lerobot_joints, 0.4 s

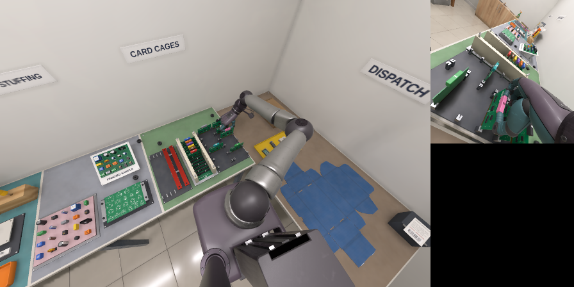R joints 61 89 76 70 -45 80 -99, 536 -148 86, 0 2 -100, -15 99 2, 22, tips 17 21 107, 17 71 107, 6 44 69, -10 40 61, -21 40 55. Torso joints 806. Base. Camera 9 127 823, 52 -19 -84, -34 -94 0
{"j1.pos": 61.5, "j2.pos": 88.9, "j3.pos": 75.6, "j4.pos": 70.1, "j5.pos": -45.1, "j6.pos": 79.8, "j7.pos": -98.8, "grip.pos": 23, "thumb_x.pos": 16.6, "thumb_y.pos": 20.8, "thumb_z.pos": 106.6, "index_x.pos": 16.8, "index_y.pos": 71.2, "index_z.pos": 107.3, "middle_x.pos": 6.3, "middle_y.pos": 44.1, "middle_z.pos": 68.9, "ring_x.pos": -9.6, "ring_y.pos": 40.0, "ring_z.pos": 61.3, "little_x.pos": -20.7, "little_y.pos": 40.2, "little_z.pos": 55.3, "t1.pos": 805.7, "forward.pos": 0.0, "left.pos": 0.0, "turn_left.pos": 0.0}

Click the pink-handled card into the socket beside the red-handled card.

{"j1.pos": 63.6, "j2.pos": 81.1, "j3.pos": 81.2, "j4.pos": 81.1, "j5.pos": -41.2, "j6.pos": 79.3, "j7.pos": -88.6, "grip.pos": 8, "thumb_x.pos": 17.1, "thumb_y.pos": 27.9, "thumb_z.pos": 104.8, "index_x.pos": 17.7, "index_y.pos": 63.7, "index_z.pos": 105.0, "middle_x.pos": 6.3, "middle_y.pos": 44.1, "middle_z.pos": 65.4, "ring_x.pos": -9.6, "ring_y.pos": 40.4, "ring_z.pos": 57.8, "little_x.pos": -21.0, "little_y.pos": 40.9, "little_z.pos": 52.3, "t1.pos": 806.9, "forward.pos": 0.0, "left.pos": 0.0, "turn_left.pos": 0.0}
